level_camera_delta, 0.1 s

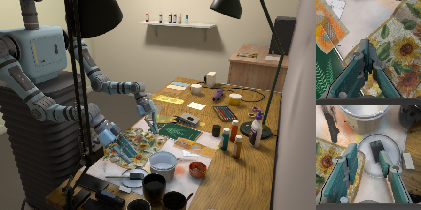R -111 587 789, 64 75 -16, -22 -3 -98, 38. L -9 604 1016, 39 79 -48, -90 22 -37, 0. Camera 670, 0 42 91, 100 -1 0

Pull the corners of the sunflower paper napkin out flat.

R511508504493488500500 L500500500500500500501
